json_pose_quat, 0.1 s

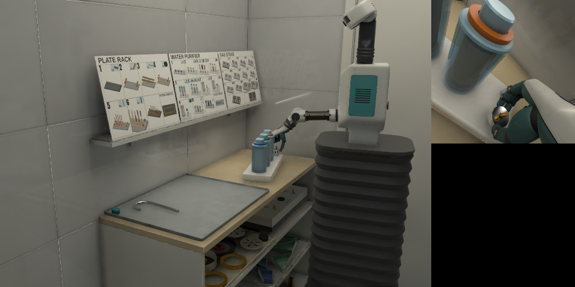R 428 -500 78, 0 0 -100, 99 12 0, 29, tips 15 26 124, 24 71 125, 6 70 125, -10 41 57, -21 41 51. Base. Camera -51 1721 654, 35 -91 -24, -93 -36 0
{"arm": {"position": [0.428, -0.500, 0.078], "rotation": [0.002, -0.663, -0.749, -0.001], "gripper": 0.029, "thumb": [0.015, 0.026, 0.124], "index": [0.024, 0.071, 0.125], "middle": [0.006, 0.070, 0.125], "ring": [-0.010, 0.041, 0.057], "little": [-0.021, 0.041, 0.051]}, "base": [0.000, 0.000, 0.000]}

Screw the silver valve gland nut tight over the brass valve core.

{"arm": {"position": [0.429, -0.500, 0.077], "rotation": [-0.001, -0.780, -0.626, 0.001], "gripper": 0.014, "thumb": [0.017, 0.040, 0.121], "index": [0.022, 0.063, 0.124], "middle": [0.006, 0.063, 0.123], "ring": [-0.011, 0.042, 0.057]}}
